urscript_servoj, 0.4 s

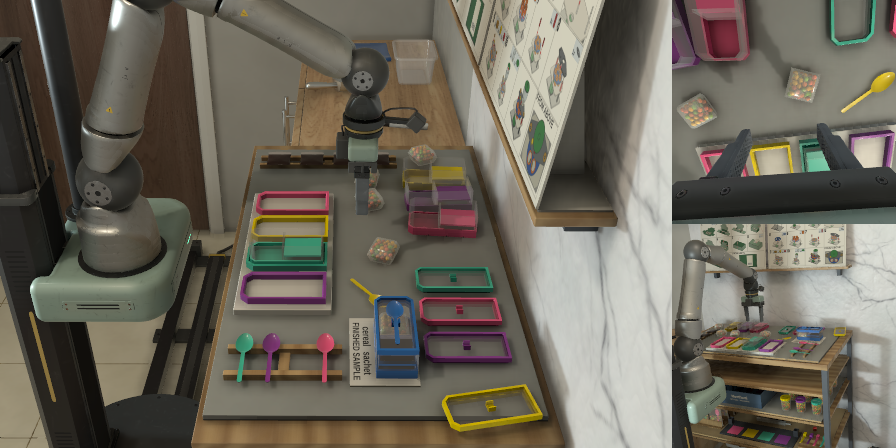R joints 8 13 1 106 0 62 -5, 492 -58 117, 0 0 -100, -4 -100 0, 73. Torso joints 418. Base. Camera 458 -1236 799, -1 85 -53, 100 1 0
servoj([0.1345, 0.2256, 0.0093, 1.8454, -0.0053, 1.0734, -0.0816])
rq_move(86)
set_torso([0.418])
set_base([0.000, 0.000, 0.0000])

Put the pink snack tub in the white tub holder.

servoj([0.0538, 0.4436, 0.0268, 1.5272, -0.0148, 1.1697, 0.0597])
